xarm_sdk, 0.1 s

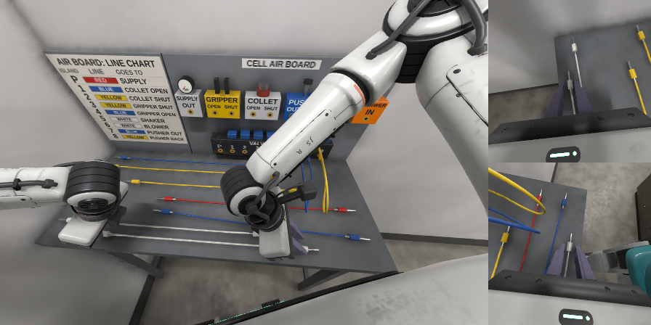R 246 -181 46, -16 -51 -84, -96 28 2, 24. L 396 306 46, 17 50 -85, 95 -31 0, 24. Base. Head -13 47. Camera 147 -18 483, 66 -16 -73, -23 -97 0
right.set_servo_cartesian([246.1, -180.5, 45.8, 178.9, -32.3, -105.8])
right.set_gripper_position(163)
left.set_servo_cartesian([395.8, 306.3, 45.9, 179.9, -31.9, 72.0])
left.set_gripper_position(163)
base.move(0.0, 0.0, 0.0)
head.move(-13.3, 47.1)

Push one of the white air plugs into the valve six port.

right.set_servo_cartesian([244.6, -186.4, 28.4, 179.1, -32.4, -106.6])
left.set_servo_cartesian([398.6, 312.3, 27.9, 179.9, -31.9, 72.3])
base.move(0.2, -0.1, 0.0)
